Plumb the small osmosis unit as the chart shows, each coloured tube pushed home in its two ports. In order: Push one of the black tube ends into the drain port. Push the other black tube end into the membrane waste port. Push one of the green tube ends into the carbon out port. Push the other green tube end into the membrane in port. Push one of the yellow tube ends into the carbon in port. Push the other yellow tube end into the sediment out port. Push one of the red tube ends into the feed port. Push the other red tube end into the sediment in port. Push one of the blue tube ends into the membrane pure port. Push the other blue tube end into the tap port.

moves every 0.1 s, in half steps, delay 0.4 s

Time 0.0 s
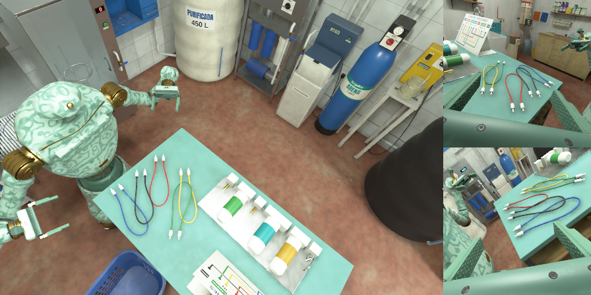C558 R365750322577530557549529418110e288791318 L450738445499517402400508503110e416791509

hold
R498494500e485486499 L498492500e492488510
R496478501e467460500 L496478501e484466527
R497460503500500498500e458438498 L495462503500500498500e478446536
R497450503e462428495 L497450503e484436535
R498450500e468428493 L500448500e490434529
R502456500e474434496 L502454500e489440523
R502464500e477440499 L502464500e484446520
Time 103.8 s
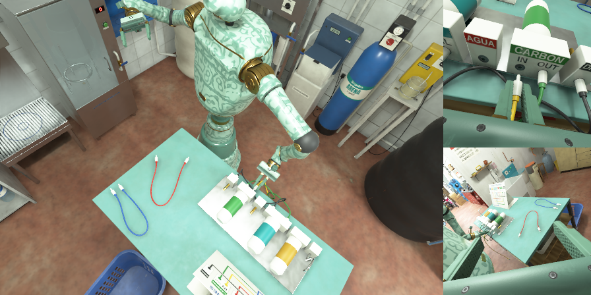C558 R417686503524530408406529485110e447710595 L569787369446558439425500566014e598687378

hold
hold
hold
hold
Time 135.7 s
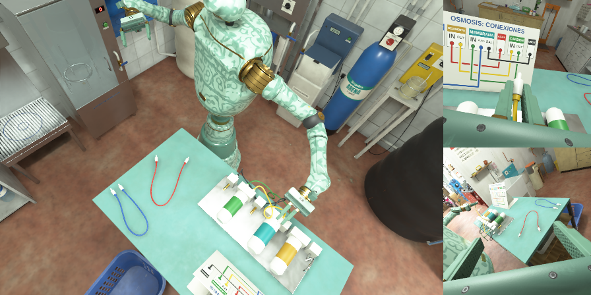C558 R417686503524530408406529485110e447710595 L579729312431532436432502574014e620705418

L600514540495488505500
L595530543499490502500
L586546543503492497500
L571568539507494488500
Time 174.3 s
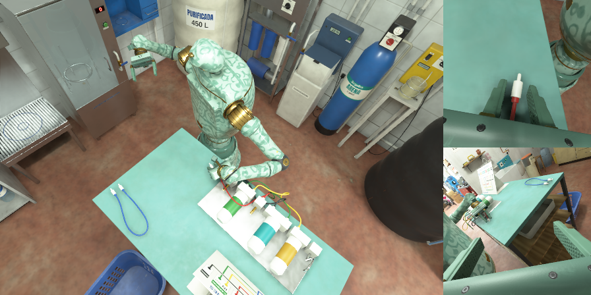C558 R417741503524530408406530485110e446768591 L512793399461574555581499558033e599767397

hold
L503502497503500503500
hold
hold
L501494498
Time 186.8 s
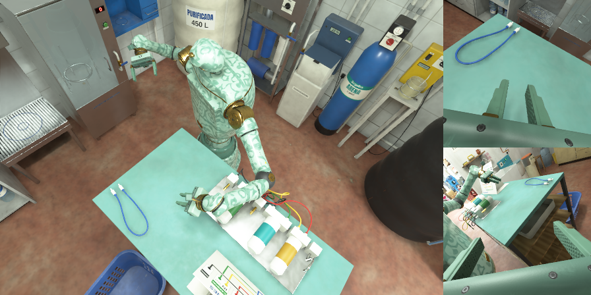C558 R417740503524530408406529485110e446768591 L474760341429563531536494593028e571749363

L395518525499508502500
L396524529497508505500
L399530532497506505500
L402536536498504507500
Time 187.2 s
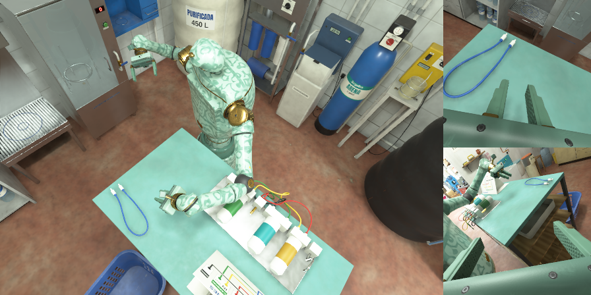C558 R417740503524530408406529485110e447768591 L450761345433564538545494589028e548753359

L406540537498502507500
L414544535498500507500
L427544532498498507500
L446540525499498506500
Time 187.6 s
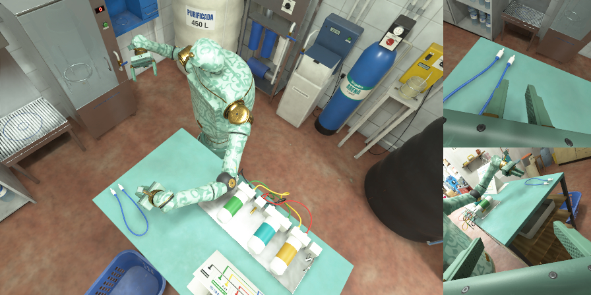C558 R417740503524530408406529485110e447768591 L431766351434563542551495586028e528754361

L463534519
L478524511
L489512505
L498504500e496508507
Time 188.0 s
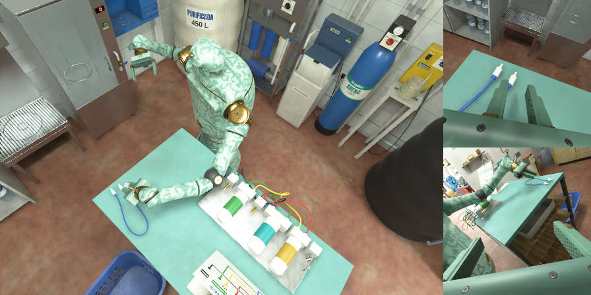C558 R417740503524530408406529485110e447768591 L412776359432560543552498585028e514758367

L500500500
hold
hold
L486516503498506500500
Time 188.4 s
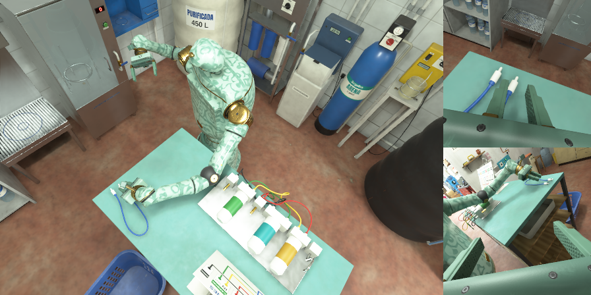C558 R417740503524530408406529485110e447768591 L407781362431559542552499586028e509760370

L475530508498510500500
L474534510
L481532509500502500500
L491526506
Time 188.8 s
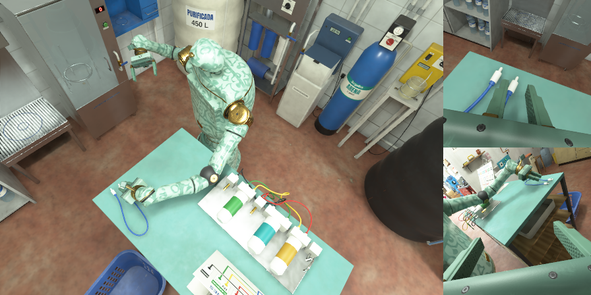C558 R417740503524530408406529485110e447768591 L406782362431559542552500585028e509761371

L495518503
L498514500498500500500
L500510500
L500508502
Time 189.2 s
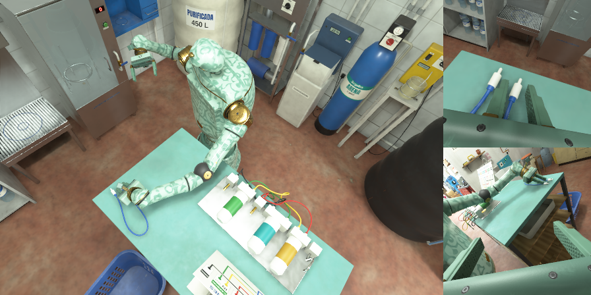C558 R417740503524530408406529485110e447768591 L401789364433559546556500583028e502759374

L500506500
L500504500
hold
L500500500500500500472
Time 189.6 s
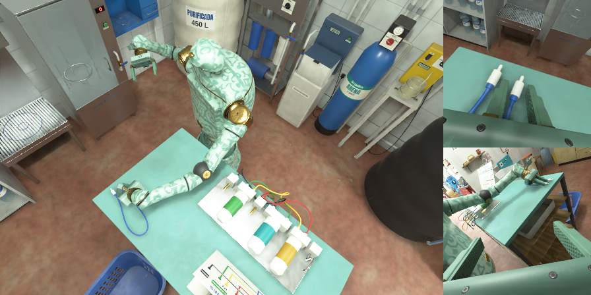C558 R417740503524530408406529485110e447768591 L401793364433559545556501583028e501760376

hold
hold
hold
hold
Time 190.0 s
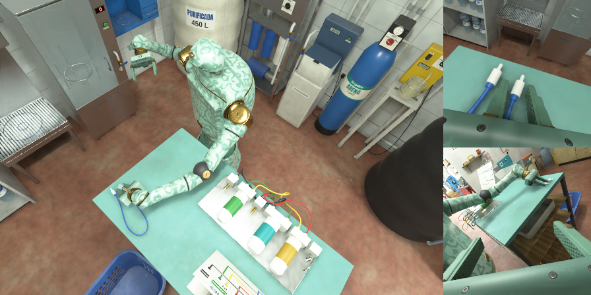C558 R417740503524530408406529485110e447768591 L401793365433559545556501583028e501760376

hold
L502492500
L506480501
L515460503500502498500
L529442501499502496500
L548428503497502495500
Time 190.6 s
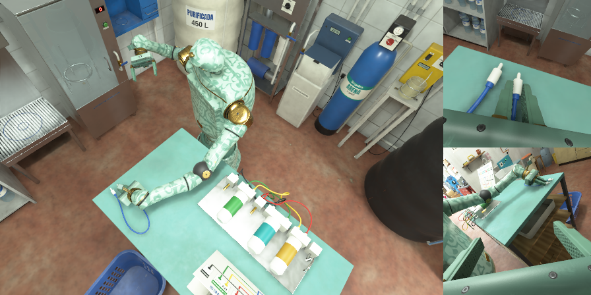C558 R417740503524530408406529485110e447768591 L401793365433559545556501583014e501760376

L567422505496504493500
L580424508498506492500
L586428508498506492500e562484467
L589434510498506490500e565484472
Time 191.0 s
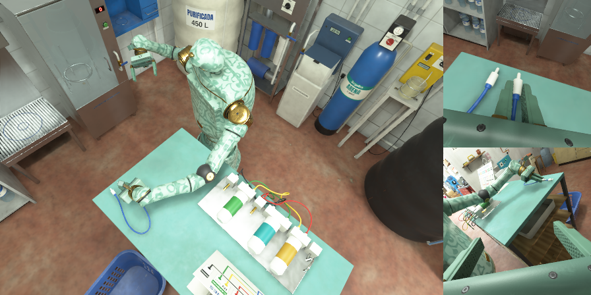C558 R417740503524530408406530485110e447768591 L405783364434561545556500583014e505759372

L591436511496506491500e565478472
L593438513496506493500
L598442514499506494500
L599446517501504494500
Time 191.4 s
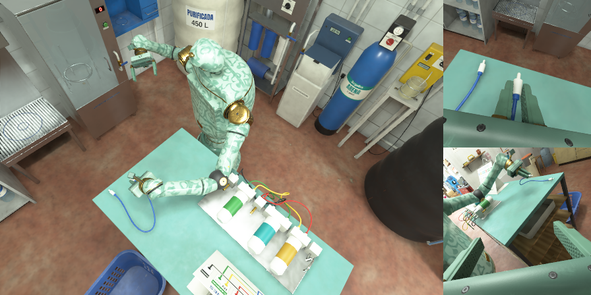C558 R417740503524530408406530485110e447768591 L422767366439566544558500581014e519756364

L599450519501504496500
L602454521
L602458523e585480502
L604462522e591480509
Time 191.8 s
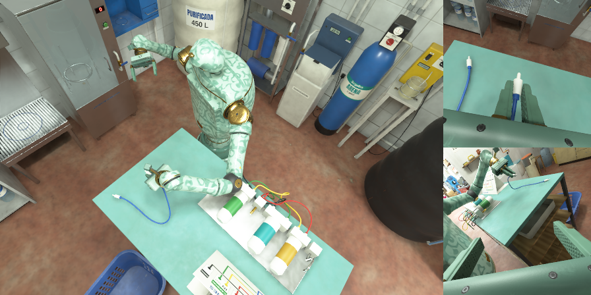C558 R417740503524530408406530485110e446768591 L443754368443570544561499579014e534751359

L604468520504502499500
L593476519504500501500
L580482518502498501500e580484526
L576486517502498501500e554520528
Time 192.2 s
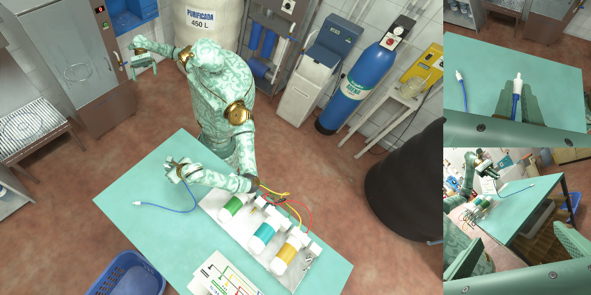C558 R417740503524530408406529485110e447768591 L462746372444570544561499579014e553747357

L577488514502496501500
L591494511504492501500
L603498508504488501500
L608506503502484501500
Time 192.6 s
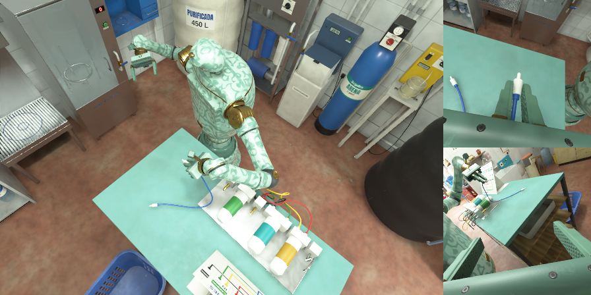C558 R417740503524530408406529485110e447768591 L484740376442569544560498580014e573742362

L608514495502482500500
L606520489504478499500
L605526483502472500500
L602532478502470500500
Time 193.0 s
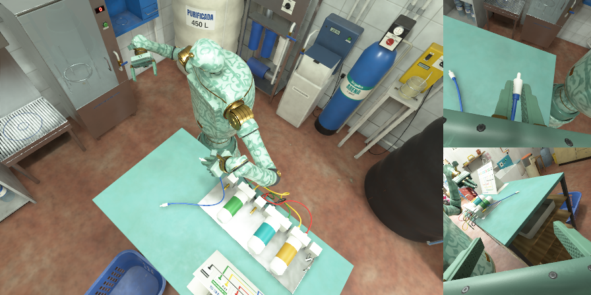C558 R417740503524530408406529485110e446768591 L504739378437566541553498585014e581756371

L600534472502468500500e563510598
L599538468502464500500e564496606
L598542464500462498500
L598544462500458498500
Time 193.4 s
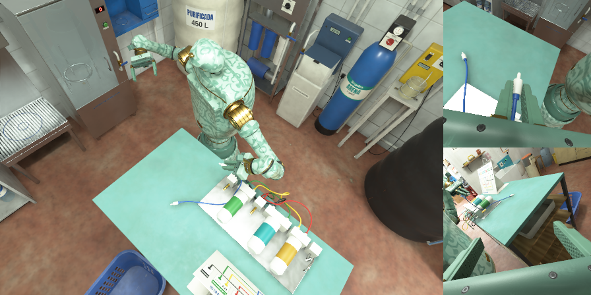C558 R417740503524530408406529485110e446768591 L524743376430564531539497592014e591767387

L599544460500456500500
L599546460498456500500
L599546458498454500500
L601548457498452500500e491520547
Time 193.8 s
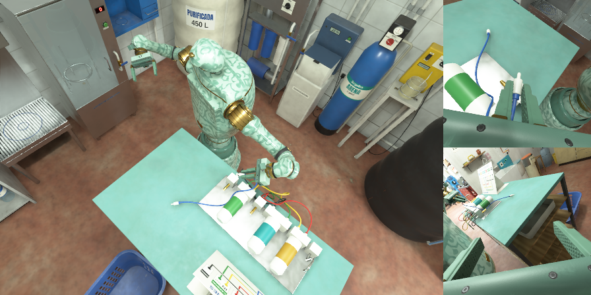C558 R417740503524530408406529485110e447768591 L548753368424564510510496599014e604769409

L601548457498450500500e484524537
L601550457498450500500e482526529
L601552457496450499500e478528522
L595556457496450499500e474532512
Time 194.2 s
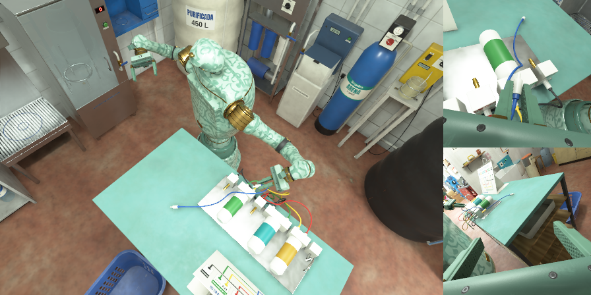C558 R417740503524530408406529485110e446768591 L569762359424563484477496597014e606770424

L584560457496452499500e470534503
L563558462498462499500e470532497
L538550470498474499500
L518538479500486498500
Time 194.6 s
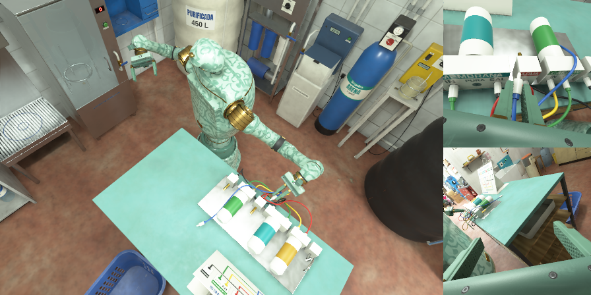C558 R417740503524530408406529485110e447768591 L590773350434562457444498583014e603776430

L505524488500494500500
L501512496
hold
L500500500
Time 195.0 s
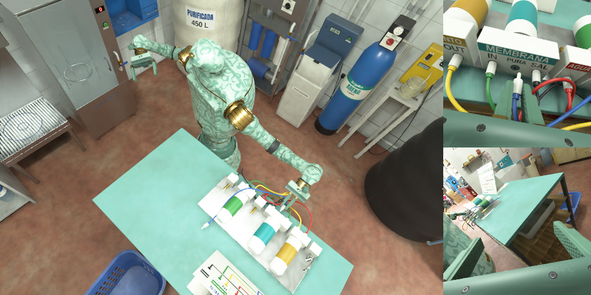C558 R417740503524530408406529485110e446768591 L601785343447561442426500567014e597782430

hold
hold
hold
hold
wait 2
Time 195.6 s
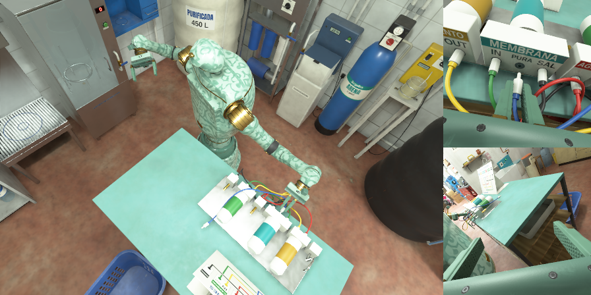C558 R417740503524530408406529485110e446768591 L601787342447561441425500566014e595784430

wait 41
L500500498
L497502495
L494502491
L494502491
L494502491498500499500
L494500491
L492500492
L491500490
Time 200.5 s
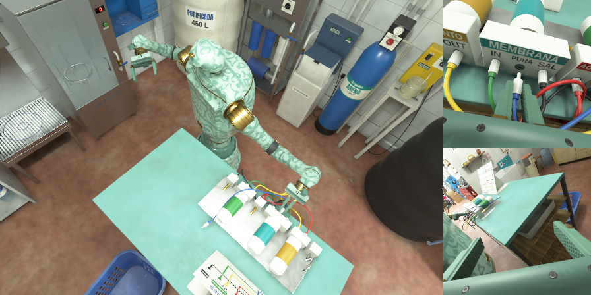C558 R417740503524530408406529485110e446768591 L600787340447561441425500566014e595784429

L491500490
L492500492
L492500492
L491500488
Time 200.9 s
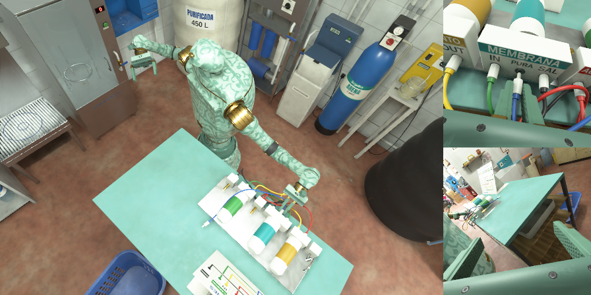C558 R417740503524530408406529485110e446768591 L599788339448561440425501566014e594784428

L488500486
L489500488
L488500484e488506486
L486500483
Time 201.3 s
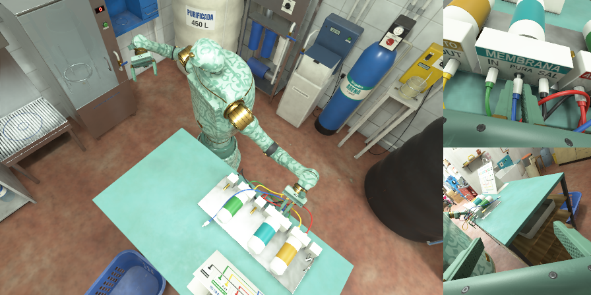C558 R417740503524530408406529485110e446768591 L598788337448561440425501566014e594785427

L485500481
L488500484
L486502483
L498502499498500500500
